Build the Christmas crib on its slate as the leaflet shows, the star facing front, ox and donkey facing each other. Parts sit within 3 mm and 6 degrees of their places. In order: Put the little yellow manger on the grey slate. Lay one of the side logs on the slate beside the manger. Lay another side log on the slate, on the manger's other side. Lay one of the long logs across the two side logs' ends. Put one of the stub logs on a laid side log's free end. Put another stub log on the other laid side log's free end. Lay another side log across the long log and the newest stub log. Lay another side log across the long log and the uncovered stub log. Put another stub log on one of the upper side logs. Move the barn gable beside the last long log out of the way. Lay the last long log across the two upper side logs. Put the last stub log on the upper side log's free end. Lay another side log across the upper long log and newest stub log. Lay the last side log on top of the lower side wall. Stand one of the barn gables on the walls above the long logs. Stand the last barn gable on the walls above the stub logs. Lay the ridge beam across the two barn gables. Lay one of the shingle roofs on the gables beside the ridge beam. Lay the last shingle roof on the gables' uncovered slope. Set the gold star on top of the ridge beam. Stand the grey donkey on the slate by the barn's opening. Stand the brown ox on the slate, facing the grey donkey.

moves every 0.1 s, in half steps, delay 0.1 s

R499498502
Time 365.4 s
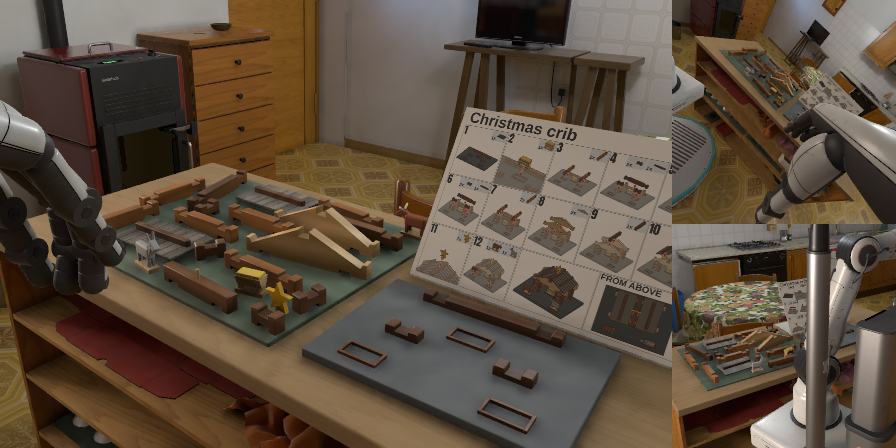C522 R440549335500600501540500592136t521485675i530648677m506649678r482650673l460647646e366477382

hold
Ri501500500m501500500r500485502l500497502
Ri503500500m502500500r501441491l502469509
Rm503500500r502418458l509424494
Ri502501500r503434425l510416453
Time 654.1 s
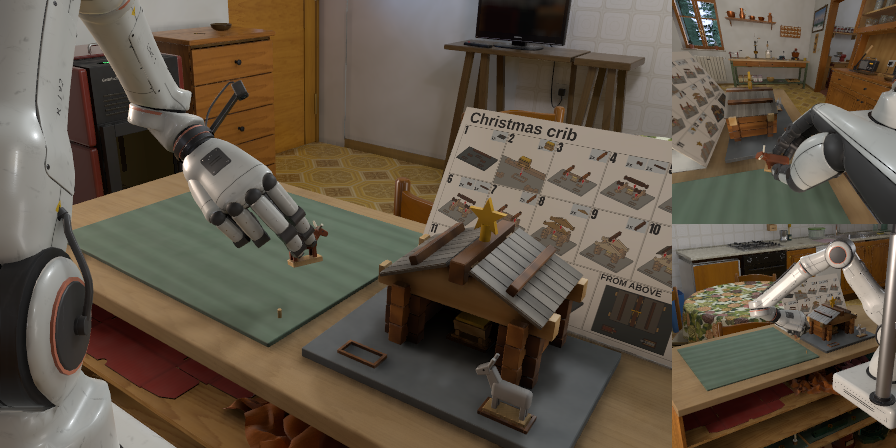C522 R488594465557582505533483407014t521548677i534581679m509585678r486561579l469560572e436489407

R508502456494538498500
R514502456494538498500
R520502454497538497500
R524502454497538497500
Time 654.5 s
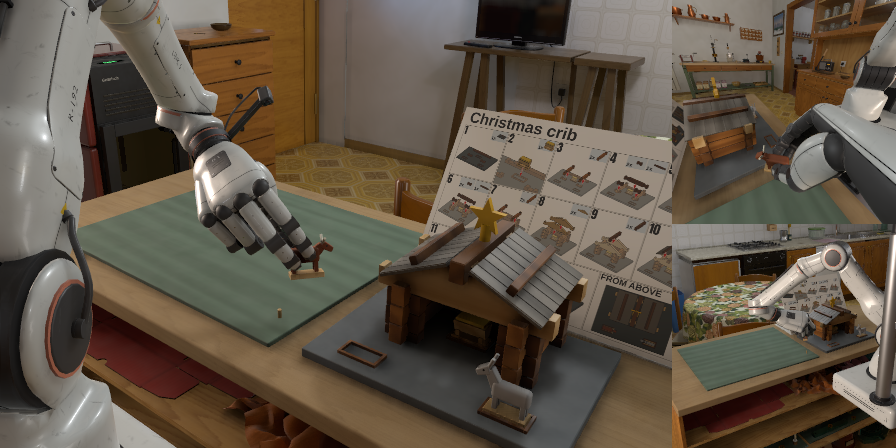C522 R489594455557581486505479402014t521548677i534581679m509585678r486561579l469560572e440493411

R526502455496538498500
R530504454496538500500
R536506452494538498500
R540508452494538498500
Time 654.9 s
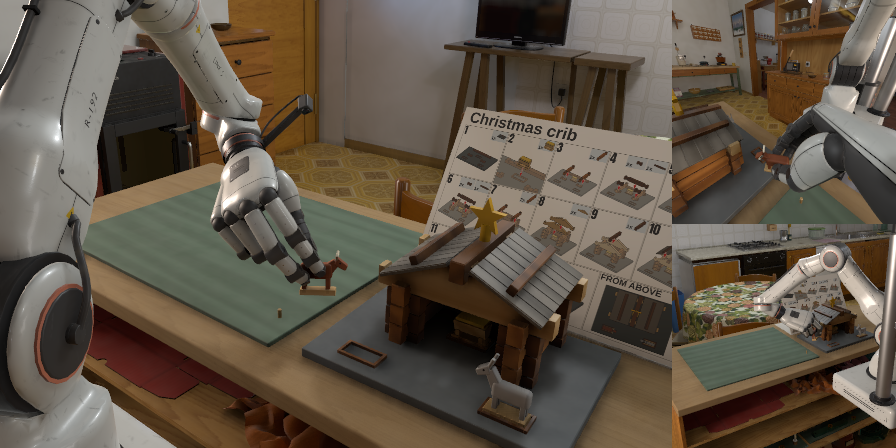C522 R494595445551580468477477405014t521548677i534581679m509585678r486561579l469560572e447496413

R546510452496536498500
R549514451496536500500
R550520454496534500500
R546526459496530498500
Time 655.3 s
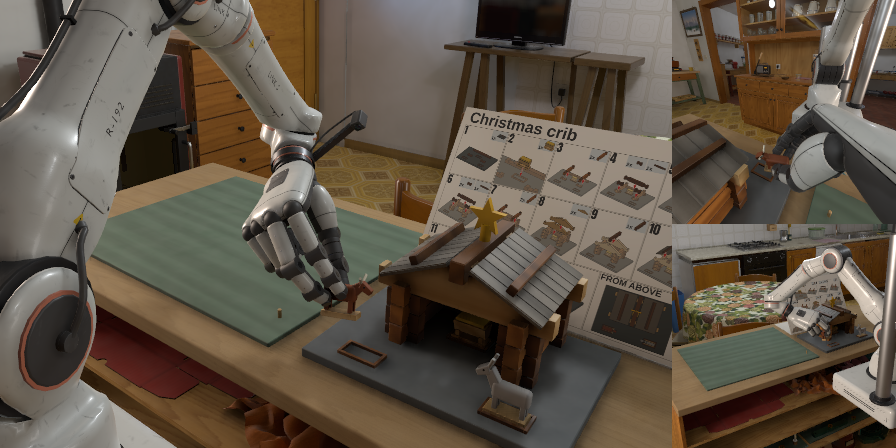C522 R503597434541578453452474416014t521548677i534581679m509585678r486561579l469560572e458500414

R530526471498518499500
R510520487500508500500
R501508498
hold
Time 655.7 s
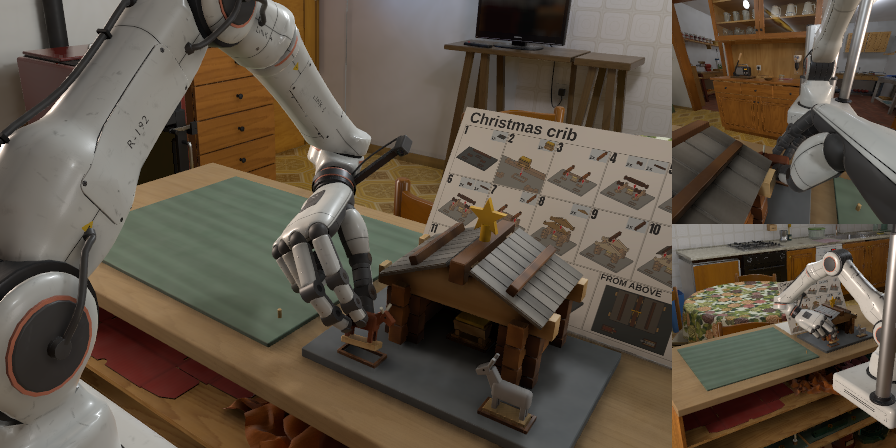C522 R509603428533577445440472425014t521548677i534581679m509585678r486561579l469560572e466504415

hold
hold
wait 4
R499496497e499504497
Re496508494
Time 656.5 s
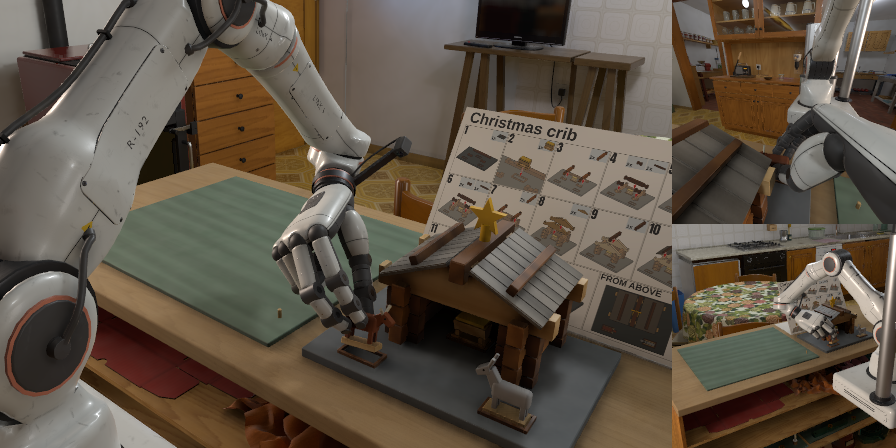C522 R509603428533577445440473425014t521548677i534581679m509585678r486561579l469560572e466504416

Re495514491
Rt503511497i498494498e496518489
Re494522489
Re494524489
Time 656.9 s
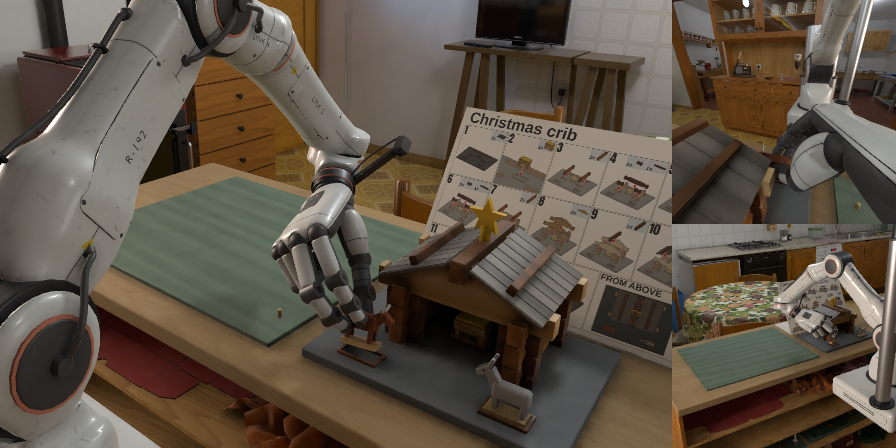C522 R509603428533577446440473425014t521548677i534581679m509585677r486561579l469560572e465507414

Re494526489
Re496526489
R502500496e495524491
Re496522494
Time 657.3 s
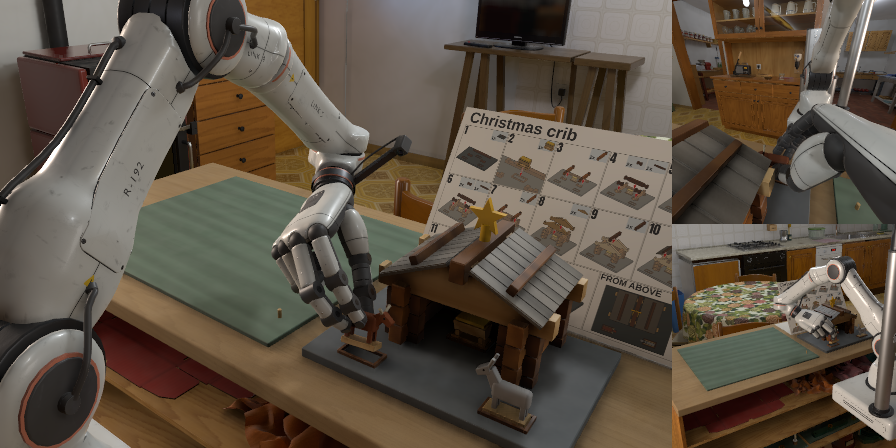C522 R509603428533577446440473425014t522548677i534582679m509584677r486561579l469560572e464511411

Re497518497
R499500497
Re500508500
hold
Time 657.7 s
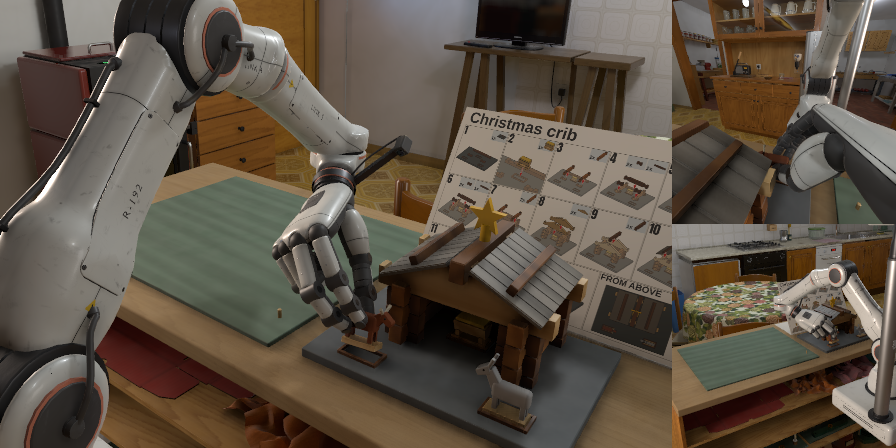C522 R509603428533577446440473425014t522548677i534582679m509584677r486561579l469560572e463515409

hold
hold
hold
R499500497502502496500
